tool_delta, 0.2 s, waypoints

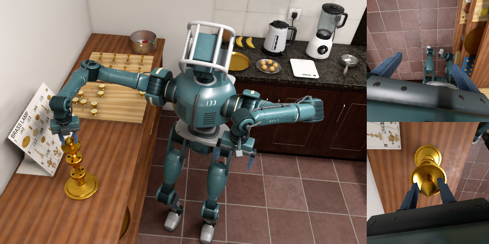R -441 1085 1016, 0 100 0, 97 0 24, 42. L 227 964 827, 0 100 0, -94 0 35, 110. Base. Camera 1407, 3 68 73, 100 -4 0

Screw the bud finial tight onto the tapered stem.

R499500501500500455500 L500500500 B500500500
